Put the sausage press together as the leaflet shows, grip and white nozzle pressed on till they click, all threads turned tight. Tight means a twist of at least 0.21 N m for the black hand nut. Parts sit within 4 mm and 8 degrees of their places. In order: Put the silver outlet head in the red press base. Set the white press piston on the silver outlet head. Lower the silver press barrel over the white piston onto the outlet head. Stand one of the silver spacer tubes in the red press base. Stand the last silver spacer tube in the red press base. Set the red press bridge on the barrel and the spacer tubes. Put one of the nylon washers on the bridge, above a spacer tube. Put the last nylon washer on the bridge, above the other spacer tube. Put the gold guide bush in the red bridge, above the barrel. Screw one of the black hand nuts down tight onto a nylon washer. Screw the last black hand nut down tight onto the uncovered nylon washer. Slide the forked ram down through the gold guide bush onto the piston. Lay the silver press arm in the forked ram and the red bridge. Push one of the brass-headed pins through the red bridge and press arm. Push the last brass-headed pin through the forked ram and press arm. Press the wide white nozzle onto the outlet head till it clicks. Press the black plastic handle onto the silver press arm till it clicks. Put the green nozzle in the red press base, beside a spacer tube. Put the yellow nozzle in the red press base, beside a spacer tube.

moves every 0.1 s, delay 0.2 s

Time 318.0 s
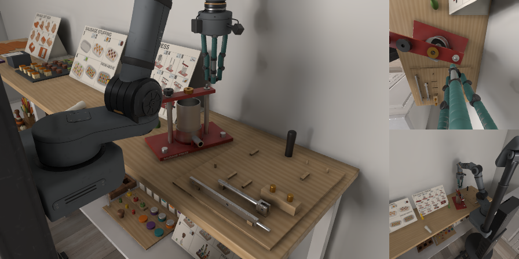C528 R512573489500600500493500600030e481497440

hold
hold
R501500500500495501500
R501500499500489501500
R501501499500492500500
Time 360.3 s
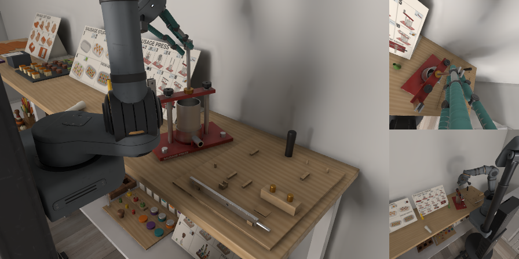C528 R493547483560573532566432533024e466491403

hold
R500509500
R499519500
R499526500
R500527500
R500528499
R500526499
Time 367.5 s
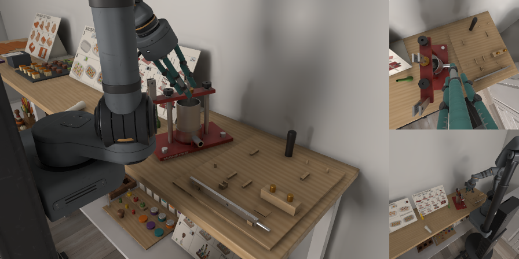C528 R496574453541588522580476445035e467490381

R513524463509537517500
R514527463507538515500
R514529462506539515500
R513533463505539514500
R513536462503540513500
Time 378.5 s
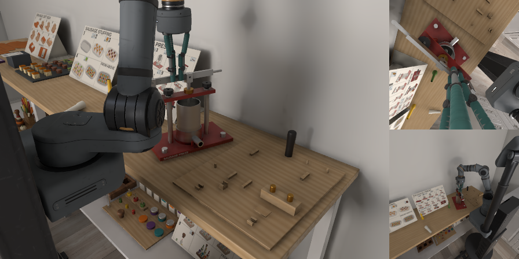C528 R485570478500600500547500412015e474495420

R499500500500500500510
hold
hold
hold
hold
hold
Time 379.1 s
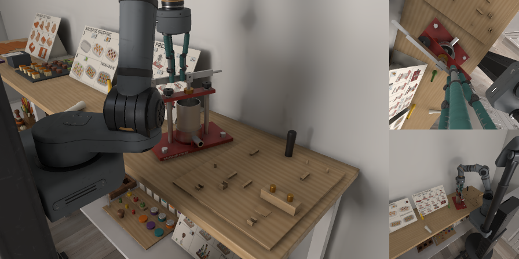C528 R485570478500600500547500412025e474495420

R500495500
R500486500
R504482496501500501503
R511485488503500502500
R520492477505500503500
R529499466508500505500
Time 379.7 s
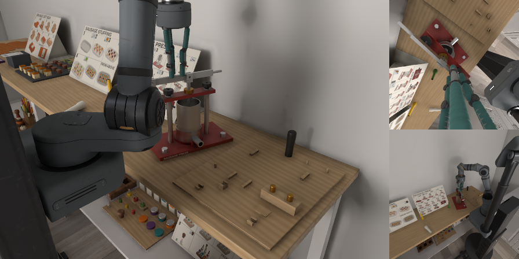C528 R486564477499600502547502412028e475494416

R535505459510500506500
R537508457511500506500
R537511458511500506500
R536514459510500505500
R536517459510499505500
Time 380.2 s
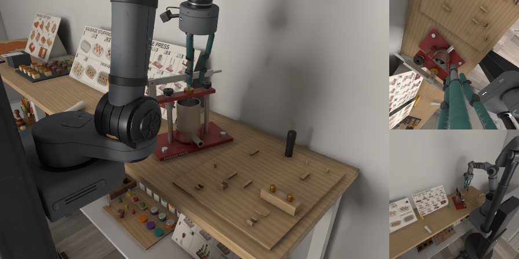C528 R504566457489598519547522414028e477492394

R535520460510499505500
R535523460509500505500
R534526461509500505500e530515480
R533528463509500504500e534520479
R532530463509500504500
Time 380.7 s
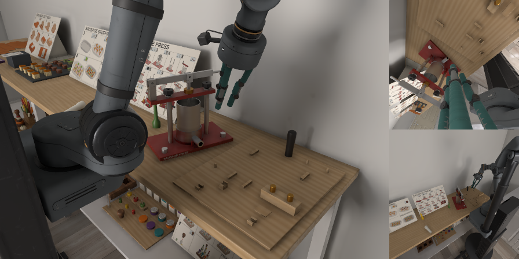C528 R523577435479591536544542421028e489497383

R531532464509500504500
R531535465509500504500
R530535466508500503500
R530535467508500503500
R526533471507500503500
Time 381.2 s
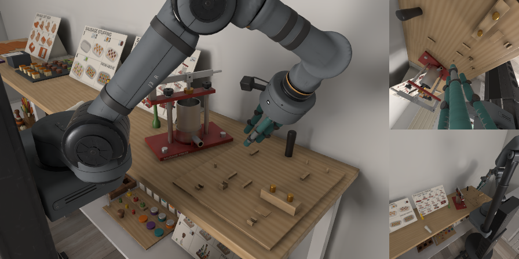C528 R541594415470580552539560430028e512513371

R521530477506500503500
R516524485505500502500
R510520491503500501500
R506515496501500500500
hold
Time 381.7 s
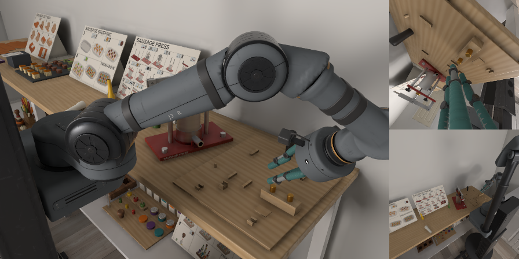C528 R553610402465571561535570438028e526533363

hold
hold
hold
R498505505
R495510510
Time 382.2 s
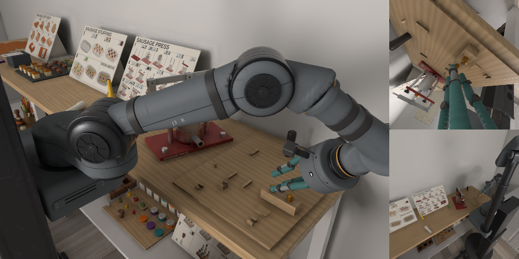C528 R554613402466571562535571439028e527535362

R494511511
R496509508
R498505504
R499502501500500500472
R500501500
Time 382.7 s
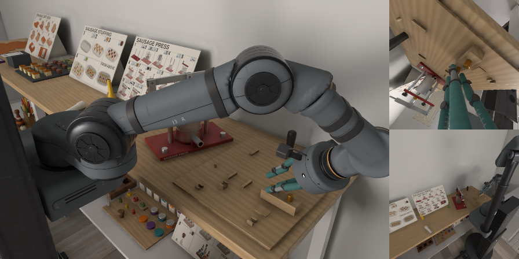C528 R552617406465571562535571439028e527535365

hold
R500500501
hold
hold
R500500500
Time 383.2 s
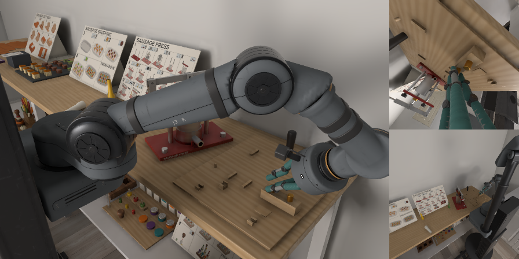C528 R552618406465571561536570439018e527535365

hold
R500498500
R500489500
R499480501
R497476502499502502500
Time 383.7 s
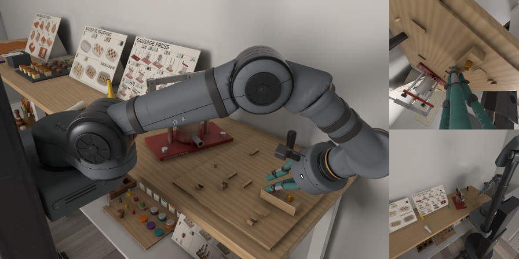C528 R552617406465571561535571439017e527534365

R493477504497506507500
R485479509493513514500
R477480514489519521500e486480508
R472481517486523526500
R471483518485525528500
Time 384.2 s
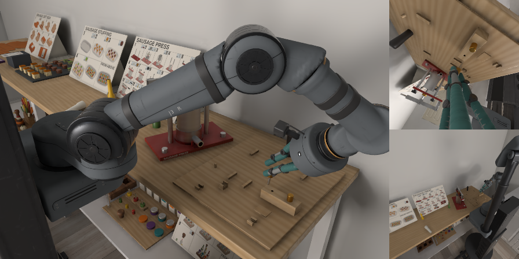C528 R547605409464571561515569429017e521523367

R471485518484526528500
R470486518483525528500
R470486518482525528500
R470487519481525527500
R471487519481525527500
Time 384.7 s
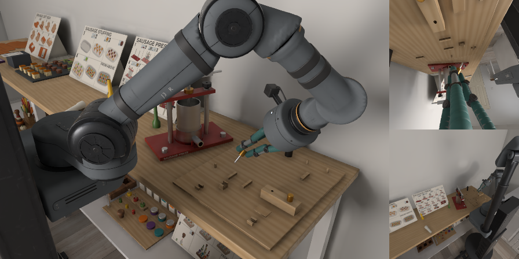C528 R531596419457569558449535421017e513512374

R471486518481525527500
R470486517480524526500
R470487517479524526500
R471487518479525526500e484490509
R471486519479525526500
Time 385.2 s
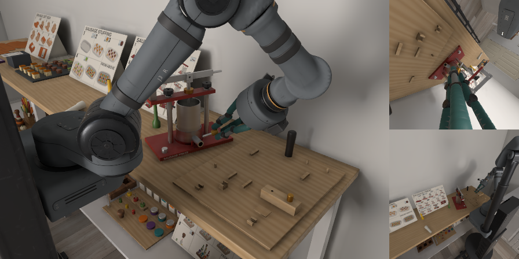C528 R515589428450568554415475454017e504503381

R470486517478524525500
R471487518477524525500
R471487519477523525500
R471487518477523524500
R470486518476523524500
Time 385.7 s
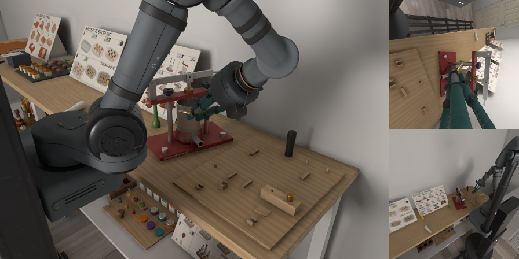C528 R498582438444565551430429514017e494497387

R470486519475523524500
R471487520476521522500
R473489520478519520500
R478492517484515515500
R484494514489510510500
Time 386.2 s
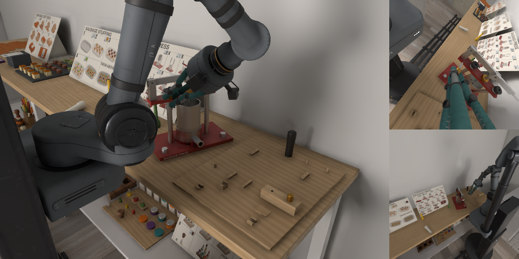C528 R482574449438563547480429568017e485493394

R492497508
R498499503499501502500
hold
hold
hold
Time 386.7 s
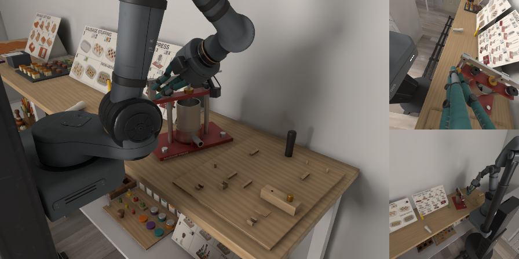C528 R476572454435561546497438579017e483492396

hold
hold
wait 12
R500499500498499499500
R500499501496498498500
R499499503
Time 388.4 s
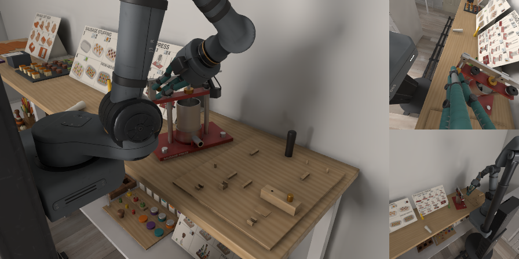C528 R476572454436561546497438579017e483492396

R497500505
R497500504
R498500503
R498500504
R498500504
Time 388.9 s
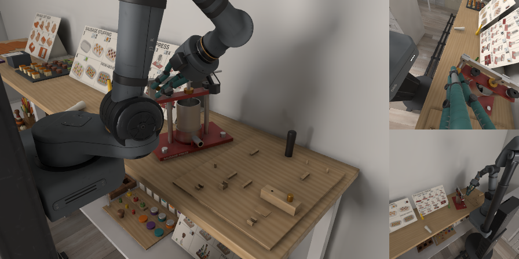C528 R475572455436564543495441580017e482492397

R499500504
R499500503
R498500505
R497499507
hold
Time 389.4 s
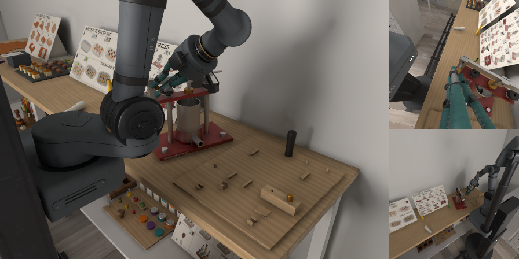C528 R475572457436564542495441580017e482492398

hold
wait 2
R497500506
R499500502
R501500497
R503500493
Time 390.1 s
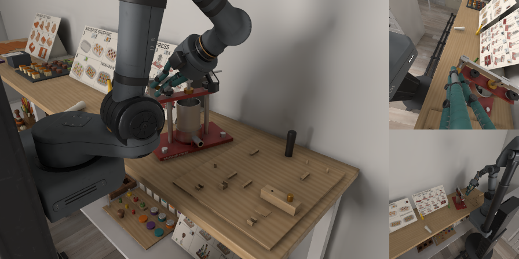C528 R475572457436564542495441581017e482492398

R505500490
R504500493
hold
hold
hold
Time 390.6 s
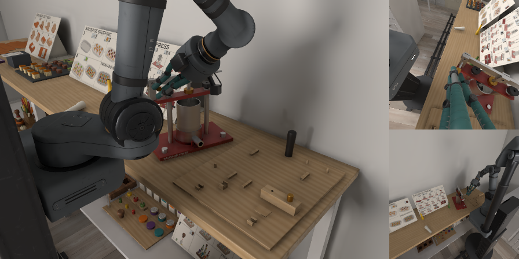C528 R476572454436564543495441580017e482492396

hold
hold
hold
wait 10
R499500502501501500500
R498500505501502500500
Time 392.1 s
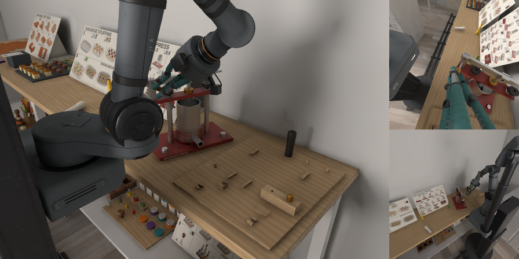C528 R476572454436564543495441580017e482492396

R497500505
R498500504
R498500504
R498500504
R498500504
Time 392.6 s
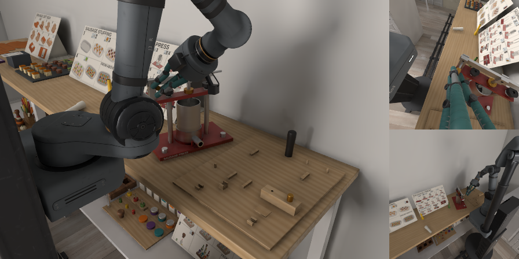C528 R475572456437563544496440580017e481491397

R498500503
R497500505
R497500506501500501500
R497500507
hold
